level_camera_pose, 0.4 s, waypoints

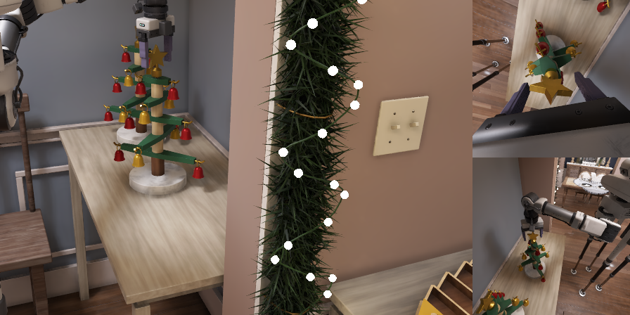R -207 413 1570, 1 100 -1, 54 0 84, 88. Base. Camera 800, 2 41 91, 100 -4 0
R448603642501600499554500584088 B500500500

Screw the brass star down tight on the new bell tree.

R448603642501600500513500599049
